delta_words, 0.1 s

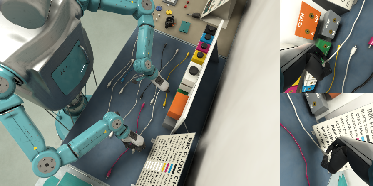R 30 1019 190, -7 93 -37, 98 0 -19, 0, tips 18 35 105, 18 57 108, 7 44 67. L 182 1018 523, 25 92 29, -78 1 63, 0, tips 18 -35 106, 18 -57 108, 7 -44 67. Base. Camera 1088, 5 90 43, 100 -6 0

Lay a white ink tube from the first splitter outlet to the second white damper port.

R left 6 up 30 away 15 tipnear 1 ccw 9 close 1t501508496i502490495m500500497 L left 14 up 31 near 4 tipaway 1 cw 9 close 1t502487492i503514492m500500497
